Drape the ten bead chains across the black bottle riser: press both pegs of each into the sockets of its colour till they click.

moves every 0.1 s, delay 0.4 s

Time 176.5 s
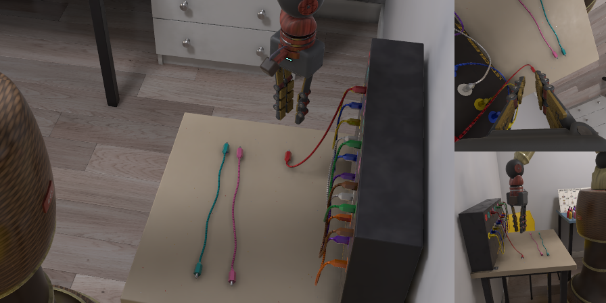C547 R532740505500600501418500557024e458595483

R499525500501494499500
R498516499
R499506499
hold
hold
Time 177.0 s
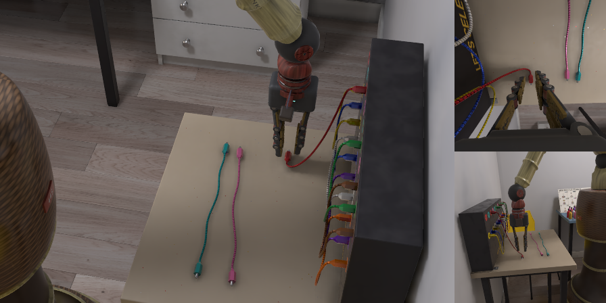C547 R532763506500600501402500519024e467612486

hold
hold
hold
R499498500
R498497500
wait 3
R500503499
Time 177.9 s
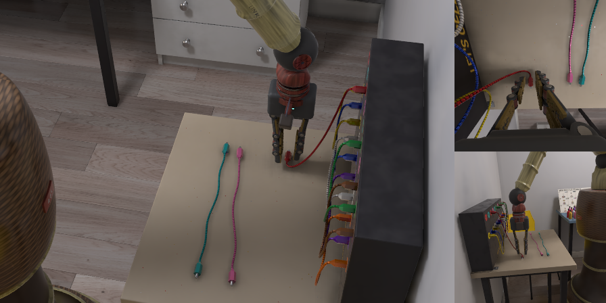C547 R532768506500600502401500517024e468616486

R501507499
R501510499
R500509500
R499507500
R499504500
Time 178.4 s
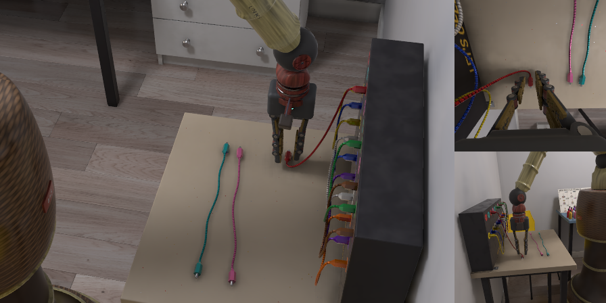C547 R532769506500600502401500517024e468616487

R498502499
hold
R498501499500500500476
hold
hold
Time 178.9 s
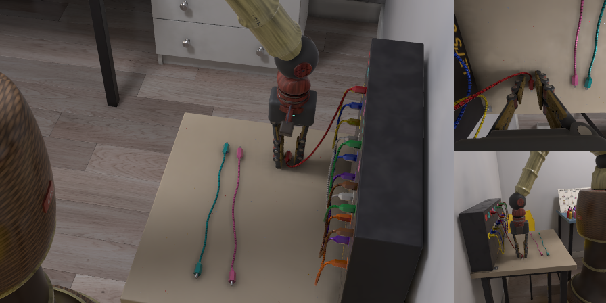C547 R533773506500600502401500517024e469620487

hold
hold
hold
hold
hold
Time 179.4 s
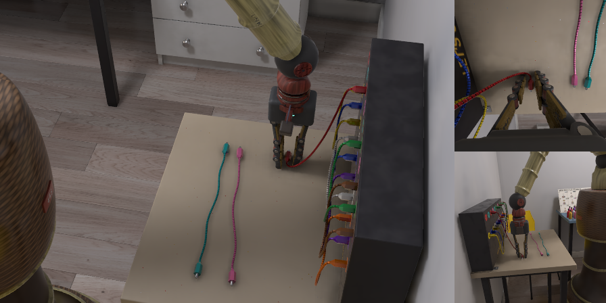C547 R532773506500600501401499517020e470621487

hold
hold
R500490499500501499500
R501478500500503499500
R502460504500514500500
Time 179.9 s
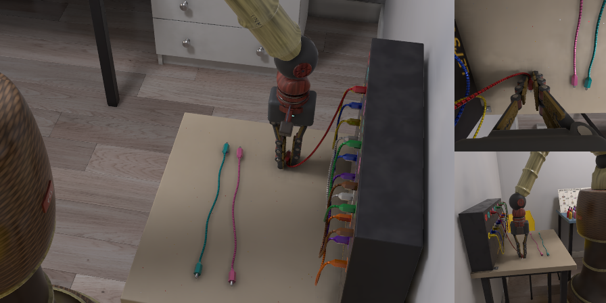C547 R532773506500600501401500517012e470621487

R504449507501526500500
R507448510501534500500
R508453512501537501500
R509458512500538501500
R509460511500538500500
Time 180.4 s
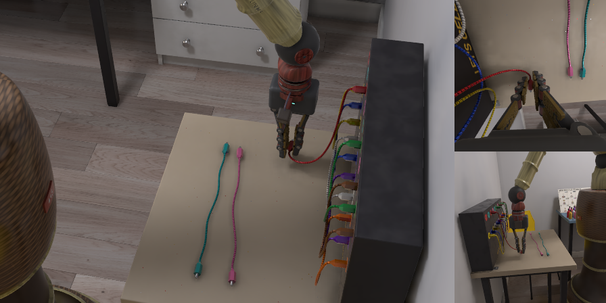C547 R533762507501600502405501530012e467614487

R509460511500538500500
R507460512501538500500
R509459512501538500500
R511457512500537500500
R518456512500535500500
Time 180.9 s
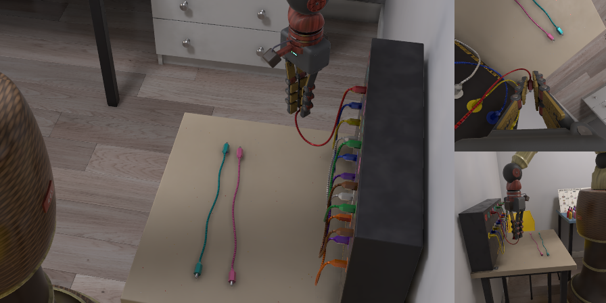C547 R538740514502600501445501583012e461601488

R526457510500530500500
R531469504501518500500
R532484498
R525494496500501500500
R516497496
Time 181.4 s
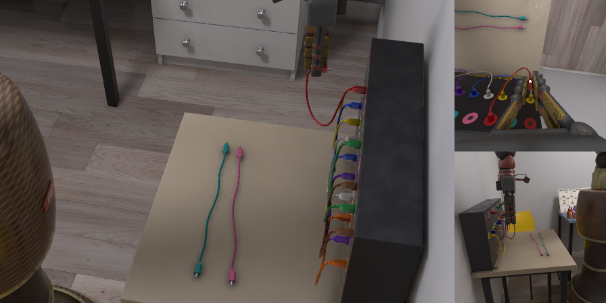C547 R546718521503600499508500600012e458594490

R506498497
hold
R498497499
hold
hold
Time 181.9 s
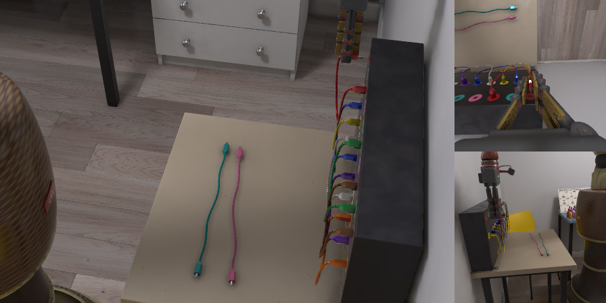C547 R559713521502600499518501598012e465601490

hold
hold
hold
hold
hold
